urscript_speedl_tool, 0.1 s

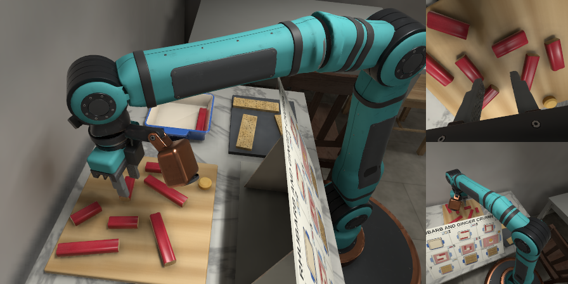R -132 511 401, 10 99 1, 27 -3 96, 38. Base. Camera 606, 5 69 72, 100 -7 0

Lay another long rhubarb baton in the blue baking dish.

speedl(in_tool([0.051, -0.123, -0.003, 0.01, 0.27, -0.60]), a=5)
rq_move(168)
set_base([0.000, 0.000, 0.00])
